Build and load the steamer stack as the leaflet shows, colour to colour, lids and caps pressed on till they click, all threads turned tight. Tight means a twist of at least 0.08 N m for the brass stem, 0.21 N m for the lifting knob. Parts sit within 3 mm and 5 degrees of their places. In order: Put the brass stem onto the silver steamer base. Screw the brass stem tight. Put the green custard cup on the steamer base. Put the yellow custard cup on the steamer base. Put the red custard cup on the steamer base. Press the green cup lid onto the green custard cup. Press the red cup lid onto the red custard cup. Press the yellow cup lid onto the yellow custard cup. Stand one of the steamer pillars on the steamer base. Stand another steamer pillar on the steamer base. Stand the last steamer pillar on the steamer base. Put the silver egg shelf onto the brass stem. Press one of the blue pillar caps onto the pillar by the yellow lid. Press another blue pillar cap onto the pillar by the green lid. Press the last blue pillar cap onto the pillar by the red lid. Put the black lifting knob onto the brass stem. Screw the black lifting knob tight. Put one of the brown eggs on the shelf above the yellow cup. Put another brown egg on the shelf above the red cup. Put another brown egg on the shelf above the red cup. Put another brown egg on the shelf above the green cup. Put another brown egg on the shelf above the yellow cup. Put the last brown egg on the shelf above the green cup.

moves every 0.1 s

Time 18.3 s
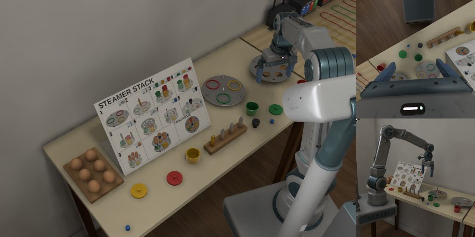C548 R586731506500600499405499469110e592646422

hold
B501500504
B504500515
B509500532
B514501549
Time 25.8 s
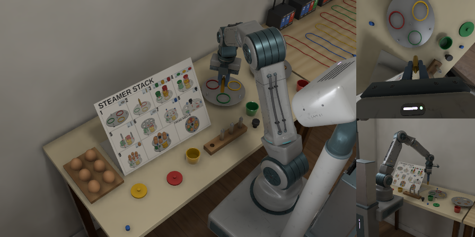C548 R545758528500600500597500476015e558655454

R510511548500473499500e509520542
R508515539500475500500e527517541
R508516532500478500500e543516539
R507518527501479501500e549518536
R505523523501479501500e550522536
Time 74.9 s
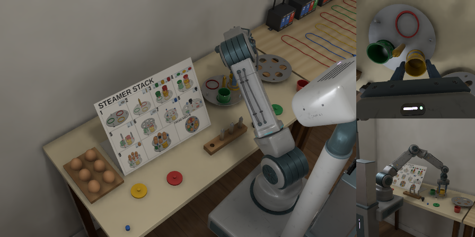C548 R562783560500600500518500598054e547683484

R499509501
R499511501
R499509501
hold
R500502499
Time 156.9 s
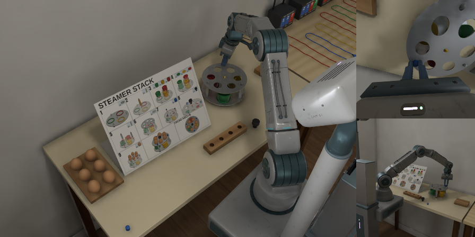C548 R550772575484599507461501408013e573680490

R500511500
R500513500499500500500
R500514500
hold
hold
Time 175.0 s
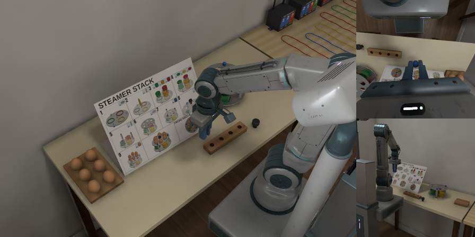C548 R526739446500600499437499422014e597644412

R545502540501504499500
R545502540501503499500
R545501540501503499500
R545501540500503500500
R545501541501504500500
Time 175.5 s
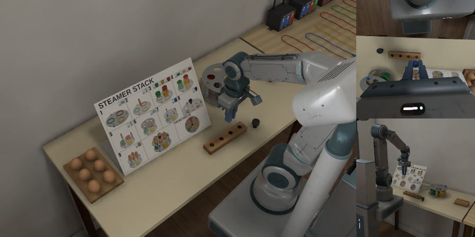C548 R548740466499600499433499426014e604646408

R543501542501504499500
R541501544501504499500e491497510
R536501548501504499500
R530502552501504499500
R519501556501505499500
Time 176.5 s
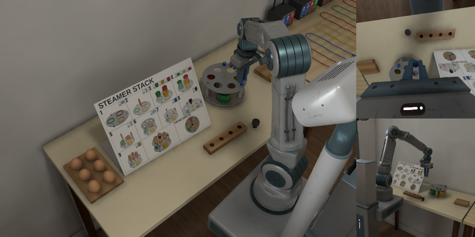C548 R558741516501600500422500437014e570646434

R459501546500503500500
R461501541500503500500
R474501526
R489500510501501501500
hold
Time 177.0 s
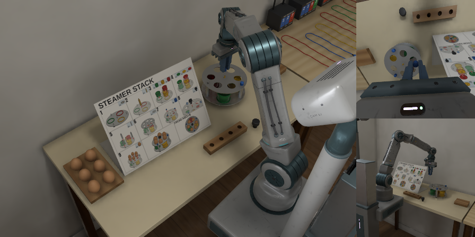C548 R545742530500600500420500440014e555654448

hold
hold
hold
hold
R501500499
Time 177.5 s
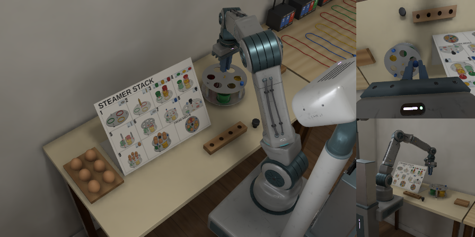C548 R545742530500600500420500440014e555653447

hold
hold
hold
hold
R484504516
R470510531
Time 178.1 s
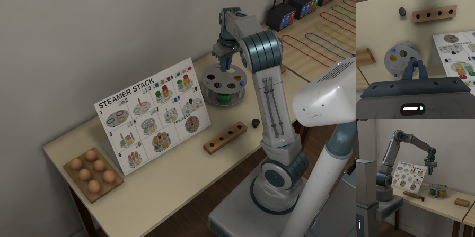C548 R544742531500600500420500440014e554654449

R464526537
R471538530e472530531
R482545519
R489545512
R495538506
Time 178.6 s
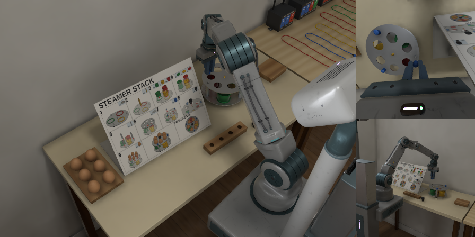C548 R531760544500600499420500440014e542668463

R499526502
R500514500
hold
hold
hold
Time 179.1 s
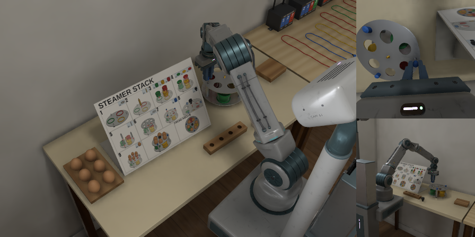C548 R530767544500600500420500440014e540670466

R501503499
R502506498
R502509499
R501508500
R500508500
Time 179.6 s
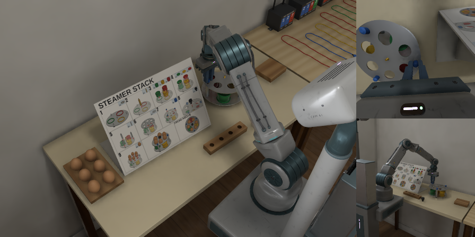C548 R531770544500600500420500440014e540671466

R500507499
R500507499
R500508500
R499508501
R499511500
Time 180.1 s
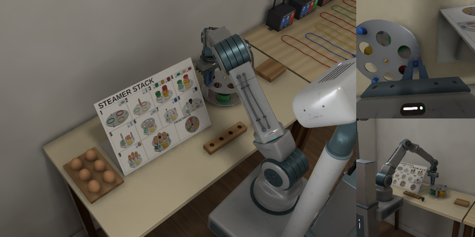C548 R531772544500600500420500440014e540672467

R499514500
R499516500
hold
hold
R499512499
hold
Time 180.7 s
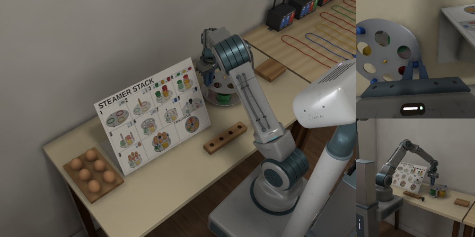C548 R531774544499600501420500440014e540672468

hold
R499506500
R500501500500500500500
R500500500
R500500500500500500516
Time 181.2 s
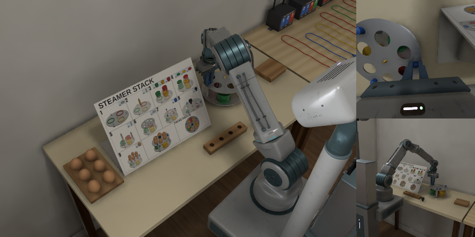C548 R531774544499600501420500440014e540672467

hold
hold
hold
R500498499
R500495500
R501490499500499500500
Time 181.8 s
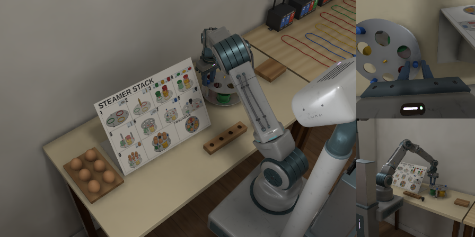C548 R531773544500600500420500440030e540672467

R506487495500495500500
R513487489500490500500
R525491479500485500500
R534496471500481500500e521477481
R541500465500479500500
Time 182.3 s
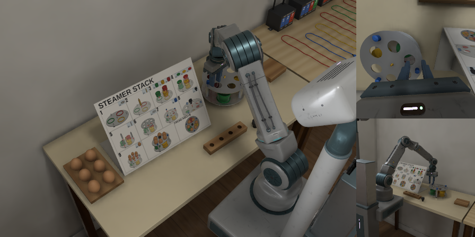C548 R540768537499600500433500426030e547664461

R543502463500478499500
R544504462499478499500
R544505462499479499520
R542506464499479500500
R540508465500478500500
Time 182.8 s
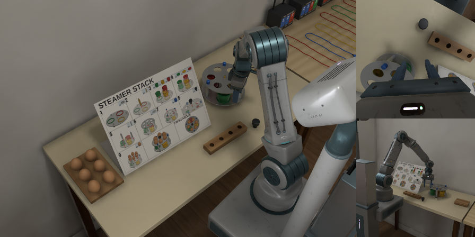C548 R562770518500600500465500406050e562653452

R538511468500478499500
R535514470500479499500
R529517475499480499500
R523520480499482500500
R514520488499486500500
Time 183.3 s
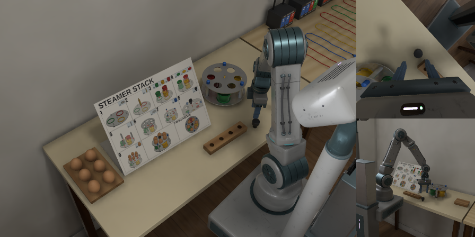C548 R578777505500600500500500400050e571651449

R508517494500490499500
R503510498500495499500
R500504499
hold
hold
hold
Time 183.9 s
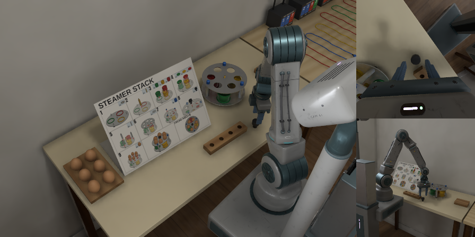C548 R580782503500600500509500400050e572652452

R500506500
R499513500
R499518500
R500518500
R500516500
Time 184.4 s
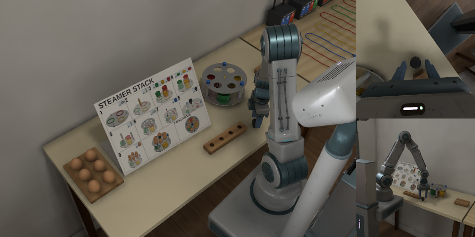C548 R579789503500600500509500400050e571654458

R500512500e497506511
R500506500e497503506
R500502500e498501502
hold
R500500500500500500460
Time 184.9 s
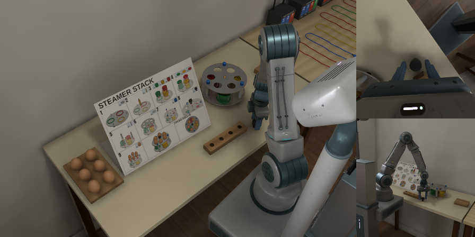C548 R580791503500600500509500400047e570656461

R500500500500500500460
R500500500500500500468
hold
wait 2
R500496500
R500491500500499500500
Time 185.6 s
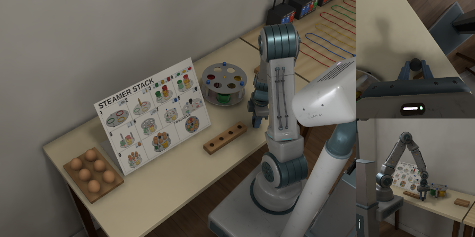C548 R579790503500600500509500400030e570656460

R499482501500493500500
R498475503500485500500
R495469509500476500500
R492466515500470500500
R488466522500466500500
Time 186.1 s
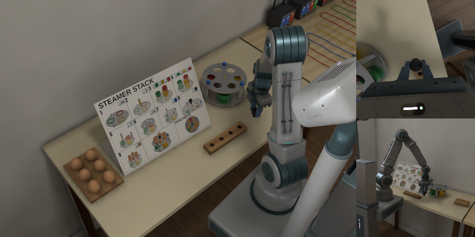C548 R577777507500600500543500410030e573651451

R485469527500465500500
R481474532500464500500
R479478536499464500500
R477482540500464500500
R476485542500464500500
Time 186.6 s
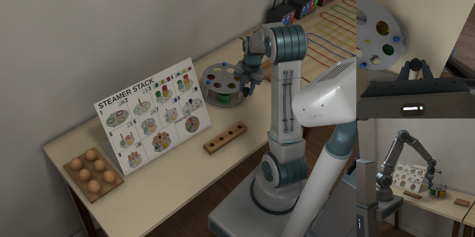C548 R567765525500600500588500453030e573652454

R474487544500464500500
R474489545500465500500e490516528
R476492542500468500500e493517528
R478495537500471500500e504517528
R481499532500473500500e523517530
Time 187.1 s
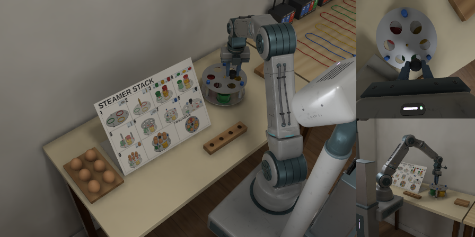C548 R554760545501600499600499507030e570660468

R484503528500474500500e537520533
R487506524500476501500e543523533
R491508516500481501500e538522526
R495508509501486501500e528517518
R497506503e514509508
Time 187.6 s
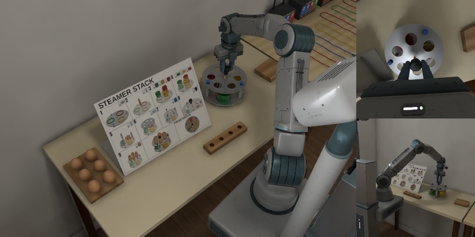C548 R550763554500600500592500540030e587670482

Re505503503
R499500499500500500500
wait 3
R499500500
hold
R499500500
hold
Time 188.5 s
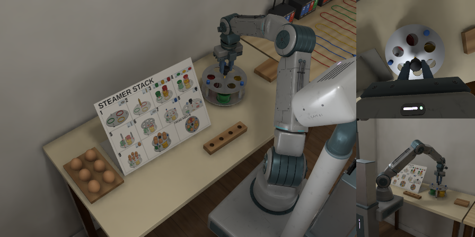C548 R549764554500600500591500541030e589671482

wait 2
R500501500
R499502500e503503503
R498503500e505505504
R499504500e506505504
R500505500e505505504
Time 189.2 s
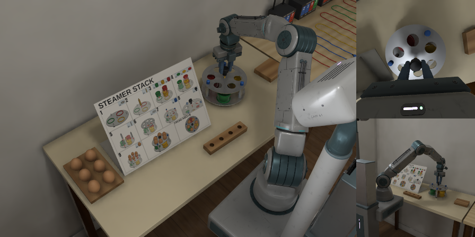C548 R549765554500600500591500541030e590672484

R500505500e505504504
R500505500e505504504
R500505500e506504504
R500506500e504505504
R500500500e498499499
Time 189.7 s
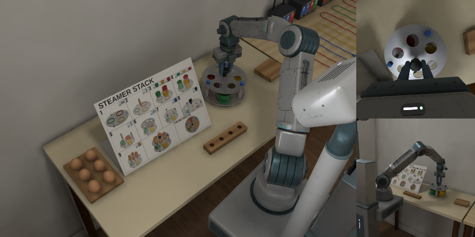C548 R549766554500600501591500541030e593674485

Re497498498
hold
hold
hold
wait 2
R500499500
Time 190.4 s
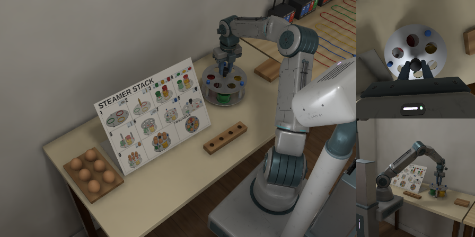C548 R549766554500600500591500541030e592673485

R500498500
hold
hold
R500502500
R500503500
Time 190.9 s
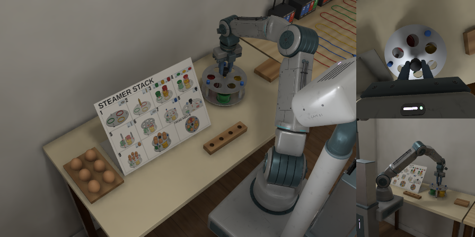C548 R549766554500600500591500541030e592673485

R500505500
R500505500
R500500500
hold
hold
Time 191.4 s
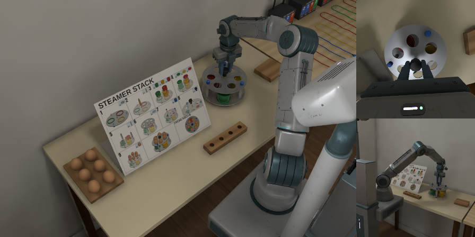C548 R549766554500600500591500541030e592673485

hold
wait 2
R500502501
R499503502
hold
hold
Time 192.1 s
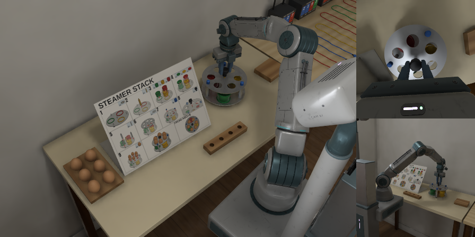C548 R549766554500600500591500541030e592674485

hold
R499503500
hold
hold
R499503499
R499503498
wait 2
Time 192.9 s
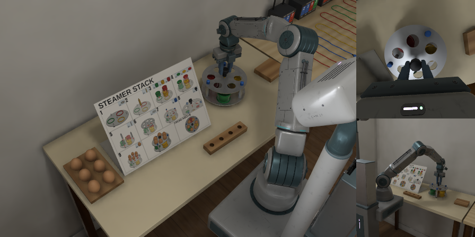C548 R549766554500600501591500541030e592673485

R500503498
R501503498
hold
hold
R501503498
R502503499
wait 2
R501503500
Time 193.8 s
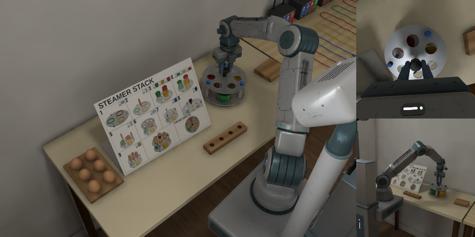C548 R549766554499600501591500541030e592673484

R501503501
hold
hold
R500503502
R499503503
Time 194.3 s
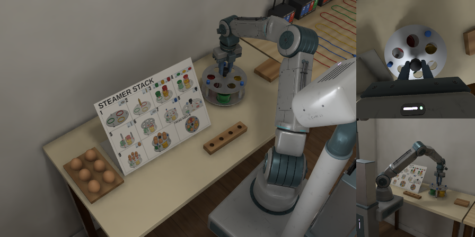C548 R549766554500600500591500541030e592674485

hold
hold
hold
R499503500
R498503500
hold
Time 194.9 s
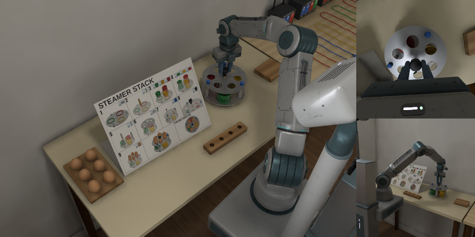C548 R549766554500600500591500540030e591674485

hold
R498503498
hold
R498503497
R498503498
hold
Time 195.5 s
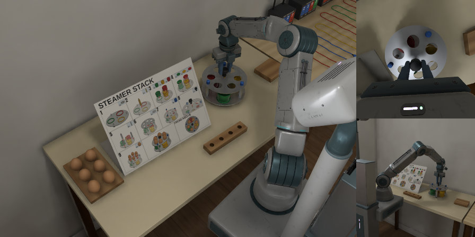C548 R548766554500600501591499540030e591674485

hold
R499503498
R499503497
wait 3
R500503497
R501503497
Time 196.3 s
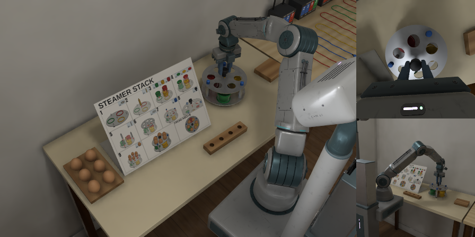C548 R548766554500600501591500541030e591673484

hold
hold
R502503498
R503503498
hold
hold
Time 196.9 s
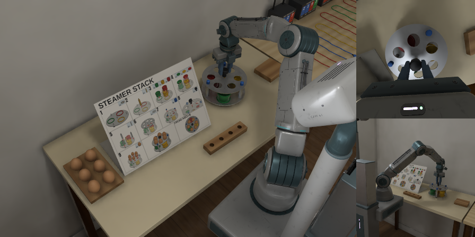C548 R548766553499600501591500541030e592673484

hold
R503504499
R504504500e505504503
Re505504503
hold
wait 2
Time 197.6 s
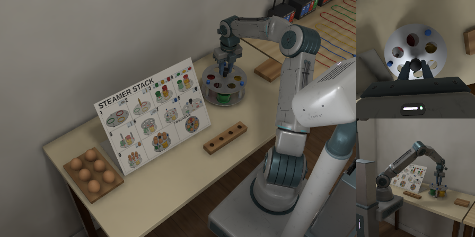C548 R549766553499600501591500541030e593674485

R502504501
R503504501
R503504502
hold
hold
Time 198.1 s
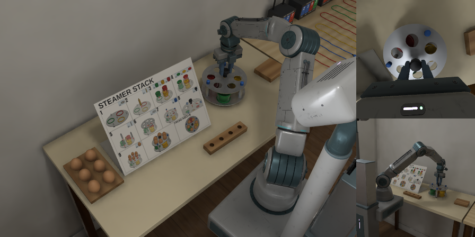C548 R549767554499600500591501541030e593674485

hold
hold
R501500500
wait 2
R501501500
R501502500
R501503500
R501503500
R501502501
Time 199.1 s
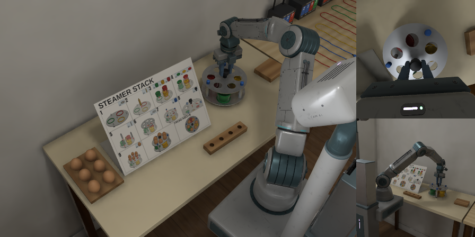C548 R549768553500600500591500541030e593674485

hold
hold
R501502501500512499500
R501502501500526499500
R501502501501543500500
R501502501501554500500
